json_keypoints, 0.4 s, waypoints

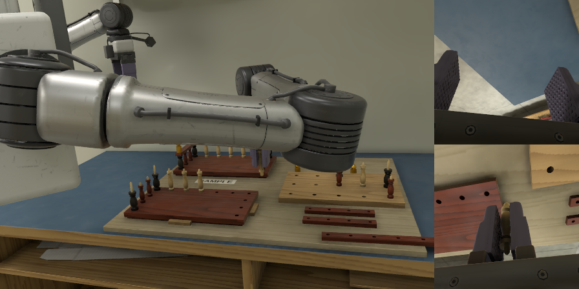R 477 -77 108, 1 0 -100, 71 -70 1, 11. L 321 404 292, 0 0 -100, 0 -100 0, 94. Base. Camera 24 -777 379, 43 86 -26, 88 -46 -8
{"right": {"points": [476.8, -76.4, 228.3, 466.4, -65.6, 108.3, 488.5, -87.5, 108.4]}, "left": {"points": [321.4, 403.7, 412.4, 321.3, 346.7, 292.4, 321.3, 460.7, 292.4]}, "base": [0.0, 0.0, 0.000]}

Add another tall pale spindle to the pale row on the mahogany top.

{"right": {"points": [409.5, -15.6, 221.3, 402.4, -8.6, 101.3, 416.7, -22.8, 101.3]}, "left": {"points": [321.4, 403.7, 412.5, 321.3, 346.7, 292.5, 321.2, 460.7, 292.5]}, "base": [0.1, 0.0, -0.001]}
